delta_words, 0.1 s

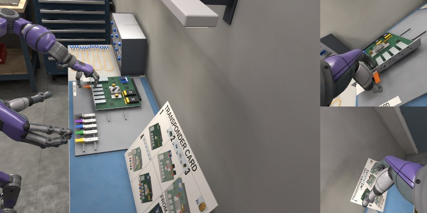R -195 402 453, 72 27 65, 57 31 -76, 96, tips 15 -12 123, 21 106 124, 4 106 125, -13 107 122. L -286 763 1110, 10 99 3, -96 11 -27, 60, tips 15 -4 125, 24 -80 125, 6 -79 125, -10 -40 66. Base. Camera 815, 7 61 79, 99 -11 0

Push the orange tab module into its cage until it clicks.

R up 1 L left 1 away 1 tipaway 0 open 1t500496500i500498500m500498500r500500500 B500500500
